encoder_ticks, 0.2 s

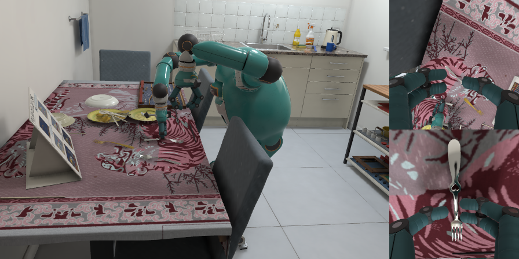R joints 116 12 -93 69 -79 71 -5, 448 152 21, -7 5 -100, -10 -99 -4, 16, tips 0 -17 129, 12 16 130, -12 16 130. L joints 108 113 -69 99 -71 103 34, 401 498 288, 0 0 -100, 94 34 0, 21, tips 0 20 130, 12 -18 130, -12 -18 130. Torso joints 399. Base. Camera 588 1640 690, -18 -91 -38, -98 17 6
3370,2181,995,2827,1147,2855,1988,16,0,-17,129,12,16,130,-12,16,130,3282,3338,1266,3173,1241,3216,2437,21,0,20,130,12,-18,130,-12,-18,130,399,0,0,2048

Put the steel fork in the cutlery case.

3362,2189,993,2840,1139,2838,1991,16,0,-17,128,12,16,130,-12,15,130,3282,3338,1266,3173,1241,3216,2437,22,0,21,130,12,-18,130,-12,-18,130,399,0,0,2048
